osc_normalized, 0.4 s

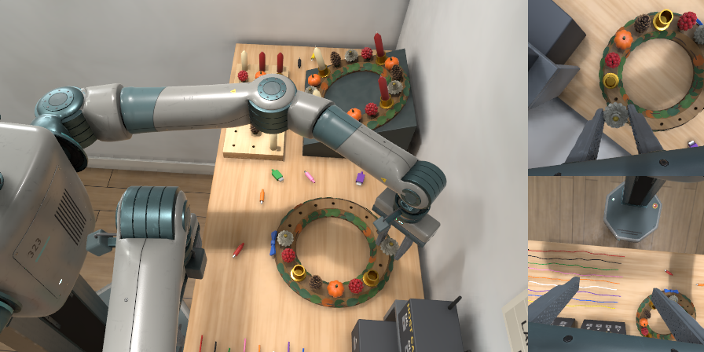R 412 -102 378, 0 0 -100, 0 100 0, 128. L 796 162 134, 0 0 -100, -80 60 0, 42. Base. Camera 578 -341 1091, -9 57 -82, 99 14 -1

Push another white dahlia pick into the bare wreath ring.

[0.000, 0.000, 0.000, 0.000, 0.000, 0.000, -1.00, 0.002, 0.000, -0.197, 0.000, 0.000, 0.000, 0.44, 0.000, 0.000, 0.000]
